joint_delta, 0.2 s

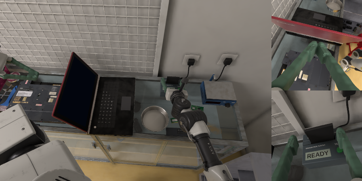R joints 99 -4 -88 64 -20 -23 -89, 737 240 1065, 60 66 -46, 70 -71 -9, 90. L joints 108 145 -67 117 -69 57 -133, 188 594 1244, 63 -47 -62, -61 -79 -1, 0. Torso joints 496. Camera 235 -55 1850, 34 42 -85, 76 -65 -1

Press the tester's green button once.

R482510493513518499497500 L499499499499500499499500
